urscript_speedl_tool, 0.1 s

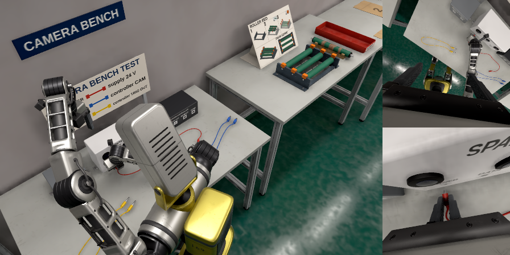R -428 1232 929, -28 90 33, 76 0 65, 13. L -399 737 674, 0 100 0, 43 0 90, 110. Base. Camera 1281, -3 72 69, 100 4 0

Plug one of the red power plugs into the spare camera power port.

speedl(in_tool([0.017, 0.013, 0.015, 0.00, 0.00, 0.00]), a=5) # right
rq_move(254) # right
speedl(in_tool([0.000, 0.000, 0.000, 0.00, 0.00, 0.00]), a=5) # left
rq_move(0) # left
set_base([0.000, 0.000, 0.00])
